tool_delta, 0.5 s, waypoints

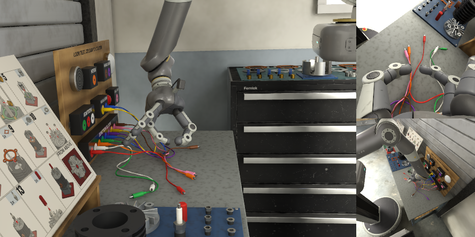R -24 334 1049, 16 73 -66, -86 -23 -46, 16, tips 0 -21 157, 30 125 157, 0 19 160, -30 125 157. Base. Camera 411, -1 24 97, 100 3 0

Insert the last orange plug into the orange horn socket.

R508477552524503492501t500500500i500500500m500500500r500499500 B500500500
